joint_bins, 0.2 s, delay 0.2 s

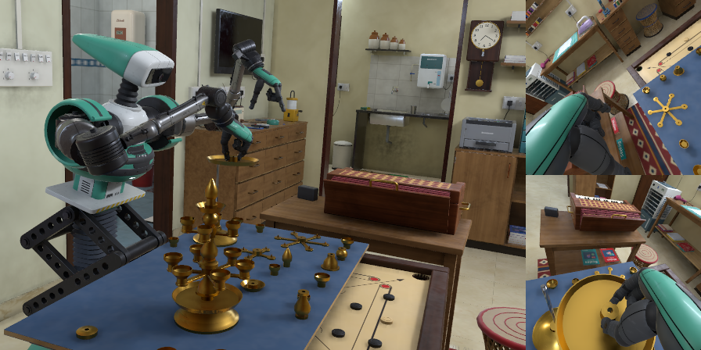R joints 101 43 -65 111 99 -70 29, 460 5 330, -26 24 -93, 68 73 0, 9, tips 16 31 124, 15 66 125, 7 45 62, -10 43 56, -22 41 51. L joints 101 70 -33 113 85 -111 36, 442 321 458, 0 0 -100, -100 0 0, 72, tips 15 12 123, 16 -106 124, 6 -43 74, -10 -40 66, -21 -39 60. Torso joints 154. Base. Camera 1075 -1380 581, -34 92 -20, 93 36 6

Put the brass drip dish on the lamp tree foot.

129 128 127 128 128 129 129 0 128 128 128 128 128 128 128 128 128 128 128 128 128 128 128 128 128 128 128 128 128 128 190 128 128 128 128 128 128 128 128 128 128 128 128 128 128 128 128 128 128 128
